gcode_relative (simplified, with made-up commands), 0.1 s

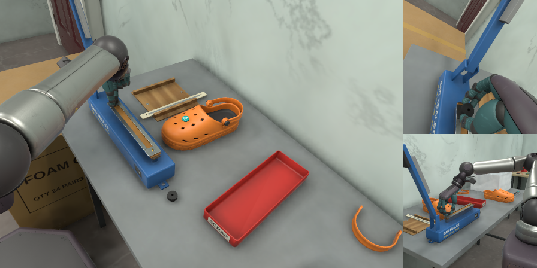R 470 0 911, 0 0 -100, 51 86 0, 18, tips 16 31 124, 25 62 125, 6 65 125, -10 42 56, -22 41 51. Camera 144 -644 1468, 54 47 -70, 73 -68 9

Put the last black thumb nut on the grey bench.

G91 G1 X0.2 Y0.0 Z0.5 A0.0 B0.0 C7.2 S3.2
